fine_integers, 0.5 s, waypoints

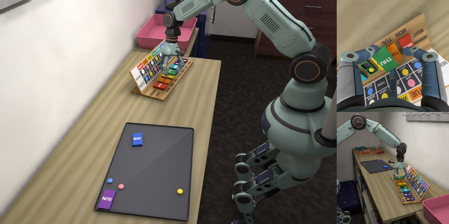R 546 -170 89, 4 22 -97, 94 33 11, 66, tips 0 -44 147, 29 17 145, -39 23 147. Base. Camera 305 907 741, 17 -75 -64, -98 -22 0
54623,-17021,8911,-17352,-24842,-3098,6572,0,-4377,14656,2926,1713,14530,-3861,2294,14658,0,0,0

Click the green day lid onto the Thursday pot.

55310,-24809,6440,-17930,-24515,-3099,5073,0,-3625,14548,2901,1712,14532,-3109,1303,14467,0,-3,0
